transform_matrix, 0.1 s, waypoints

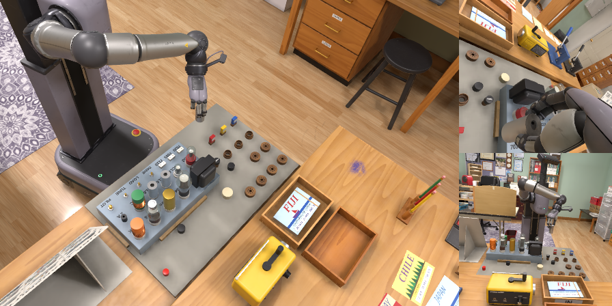R 532 -71 212, 0 -1 -100, 54 -84 1, 22, tips 13 20 104, 20 55 105, 5 55 105, -8 36 46. Base. Camera 864 -747 1089, -17 54 -82, 89 44 11
matrix: 0.839 0.544 0.000 0.532 0.544 -0.839 -0.006 -0.071 -0.003 0.006 -1.000 0.212; gripper: 0.022; thumb: 0.013 0.020 0.104; index: 0.020 0.055 0.105; middle: 0.005 0.055 0.105; ring: -0.008 0.036 0.046
base: 0.000 0.000 0.000

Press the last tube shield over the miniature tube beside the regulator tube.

matrix: 0.817 0.576 0.005 0.544 0.576 -0.817 0.014 -0.199 0.012 -0.009 -1.000 0.211; gripper: 0.008; thumb: 0.014 0.032 0.101; index: 0.019 0.049 0.104; middle: 0.005 0.049 0.103; ring: -0.008 0.035 0.047
